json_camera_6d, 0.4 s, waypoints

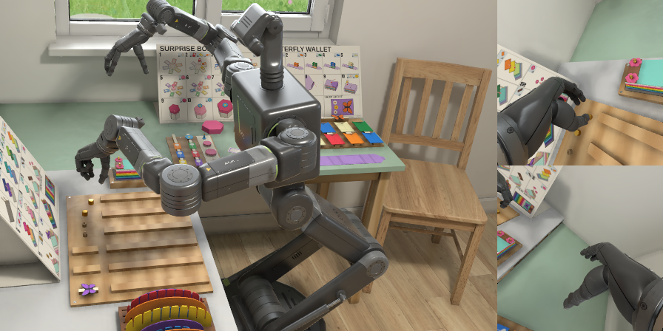R -389 -304 2054, -10 86 50, -94 8 -33, 96, tips 15 -12 123, 21 106 124, 4 106 125, -13 107 122, -28 104 102. L -437 33 1815, -10 86 50, 87 31 -37, 26, tips 15 -26 124, 24 -67 125, 6 -67 125, -10 -40 65, -21 -39 59. Base. Camera 1060, 10 -86 -50
{"right": {"position": [-0.389, -0.304, 2.054], "rotation": [0.327, 0.502, -0.801, -0.940, 0.084, -0.331], "gripper": 0.096, "thumb": [0.015, -0.012, 0.123], "index": [0.021, 0.106, 0.124], "middle": [0.004, 0.106, 0.125], "ring": [-0.013, 0.107, 0.122], "little": [-0.028, 0.104, 0.102]}, "left": {"position": [-0.437, 0.033, 1.815], "rotation": [0.474, -0.400, 0.784, 0.875, 0.315, -0.368], "gripper": 0.026, "thumb": [0.015, -0.026, 0.124], "index": [0.024, -0.067, 0.125], "middle": [0.006, -0.067, 0.125], "ring": [-0.010, -0.040, 0.065], "little": [-0.021, -0.039, 0.059]}, "base": [0.000, 0.000, 0.000]}

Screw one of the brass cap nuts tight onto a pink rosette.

{"right": {"position": [-0.389, -0.304, 2.054], "rotation": [0.327, 0.503, -0.800, -0.940, 0.083, -0.331], "gripper": 0.096, "thumb": [0.015, -0.012, 0.123], "index": [0.021, 0.106, 0.124], "middle": [0.004, 0.106, 0.125], "ring": [-0.013, 0.107, 0.122], "little": [-0.028, 0.104, 0.102]}, "left": {"position": [-0.446, 0.055, 1.806], "rotation": [0.599, -0.348, 0.721, 0.794, 0.373, -0.480], "gripper": 0.027, "thumb": [0.015, -0.025, 0.124], "index": [0.024, -0.068, 0.126], "middle": [0.006, -0.069, 0.125], "ring": [-0.010, -0.040, 0.066], "little": [-0.021, -0.039, 0.060]}, "base": [0.000, 0.000, 0.000]}
